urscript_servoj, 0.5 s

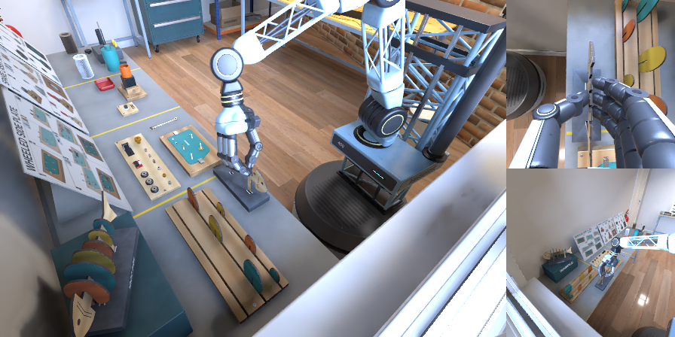R joints 13 18 6 97 26 67 -24, 698 22 873, 5 43 -90, 99 6 9, 0, tips 0 -12 175, 30 9 178, 0 9 177, -30 9 178. Torso joints 182. Camera 985 522 1439, -38 -60 -71, -86 52 2
servoj([0.2325, 0.3186, 0.0963, 1.7015, 0.4586, 1.1733, -0.4149])
rq_move(255)
set_thumb([0.000, -0.012, 0.175])
set_index([0.030, 0.009, 0.178])
set_middle([0.000, 0.009, 0.177])
set_ring([-0.030, 0.009, 0.178])
set_torso([0.182])

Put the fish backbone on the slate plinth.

servoj([0.2347, 0.3288, 0.0975, 1.7179, 0.4624, 1.1506, -0.4279])
set_thumb([0.000, 0.003, 0.168])
set_index([0.030, -0.001, 0.174])
set_middle([0.000, 0.001, 0.173])
set_ring([-0.030, 0.000, 0.173])
